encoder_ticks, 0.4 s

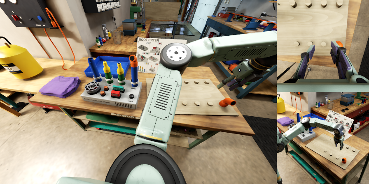R joints 5 115 88 78 81 98 -89, 678 -401 181, 25 4 -97, 12 -99 -1, 50. Torso joints 607. Base. Camera 236 12 518, 69 11 -72, 16 -99 0
2099,3357,3046,2930,2966,3162,1033,50,607,0,0,2048

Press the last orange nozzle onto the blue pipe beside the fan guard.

2270,3309,3118,2741,3015,3141,1058,50,607,0,0,2048
